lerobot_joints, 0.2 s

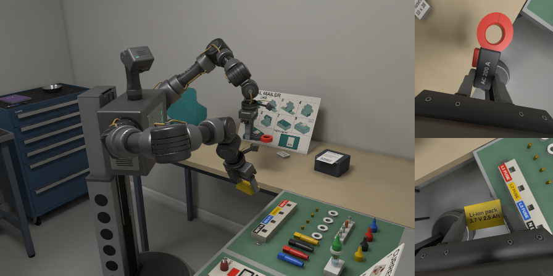R joints 114 47 -110 120 -55 2 -64, 527 -213 964, 29 34 -89, 76 -65 0, 71. L joints 130 9 -119 96 -64 37 -20, 521 100 1042, 0 0 -100, -26 -97 0, 36. Torso joints 660. Base. Camera 568 -1370 1607, -15 92 -37, 99 15 -3
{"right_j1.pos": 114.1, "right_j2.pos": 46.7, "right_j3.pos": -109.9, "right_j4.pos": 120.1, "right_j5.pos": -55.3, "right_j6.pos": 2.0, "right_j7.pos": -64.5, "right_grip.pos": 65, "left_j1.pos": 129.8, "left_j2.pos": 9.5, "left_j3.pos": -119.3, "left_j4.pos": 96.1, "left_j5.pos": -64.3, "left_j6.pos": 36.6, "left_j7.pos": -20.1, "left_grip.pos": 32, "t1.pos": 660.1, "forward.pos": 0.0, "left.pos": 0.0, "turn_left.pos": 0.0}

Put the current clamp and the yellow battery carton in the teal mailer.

{"right_j1.pos": 114.2, "right_j2.pos": 46.8, "right_j3.pos": -109.8, "right_j4.pos": 120.4, "right_j5.pos": -55.3, "right_j6.pos": 2.0, "right_j7.pos": -64.3, "right_grip.pos": 56, "left_j1.pos": 129.9, "left_j2.pos": 9.6, "left_j3.pos": -119.1, "left_j4.pos": 96.4, "left_j5.pos": -64.3, "left_j6.pos": 36.5, "left_j7.pos": -19.9, "left_grip.pos": 0, "t1.pos": 660.1, "forward.pos": -56.3, "left.pos": 0.0, "turn_left.pos": 0.0}
